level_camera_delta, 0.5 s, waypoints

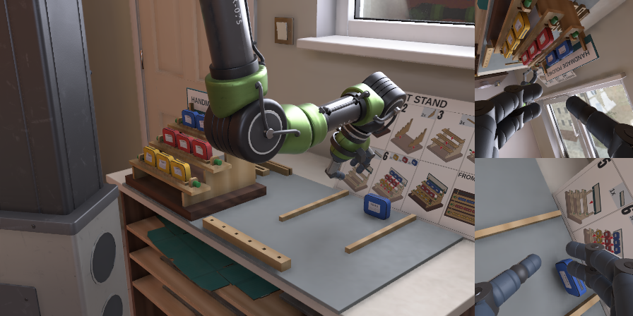R 246 430 1133, 14 76 64, 86 -41 29, 26, tips 0 -22 145, 12 21 146, -12 21 146. L -426 245 1410, 92 38 -10, 26 -41 87, 25, tips 0 22 146, 12 -20 147, -12 -20 147. Base. Camera 1419, -1 33 94, 100 3 0

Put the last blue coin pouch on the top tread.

R581546481476468509499t500500500i500500500m500500500 L501500500500500500499t500500500i500500500m500500500 B500500500
